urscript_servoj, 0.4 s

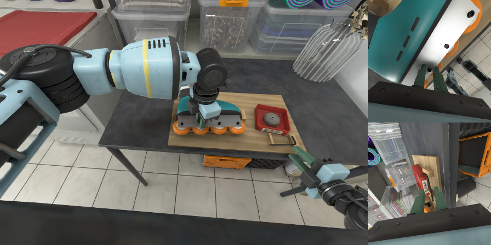R joints 63 89 -82 137 -41 -46 24, 431 -346 766, 91 15 -38, -38 -5 -92, 23. L joints 122 6 -95 83 90 -84 -168, 509 -32 802, 0 0 -100, -91 -42 1, 19. Torso joints 318. Base. Camera 214 5 1208, 58 4 -81, 7 -100 0
servoj([1.1044, 1.5585, -1.4308, 2.3947, -0.7219, -0.8105, 0.4161]) # right
rq_move(201) # right
servoj([2.1210, 0.1127, -1.6615, 1.4558, 1.5627, -1.4718, -2.9292]) # left
rq_move(212) # left
set_torso([0.318])
set_base([0.000, 0.000, 0.0000])

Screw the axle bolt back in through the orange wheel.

servoj([1.1051, 1.5597, -1.4303, 2.3959, -0.7211, -0.8104, 0.4158]) # right
servoj([2.1209, 0.1142, -1.6593, 1.4604, 1.5585, -1.4720, -2.2524]) # left
set_base([0.000, 0.000, -0.0002])
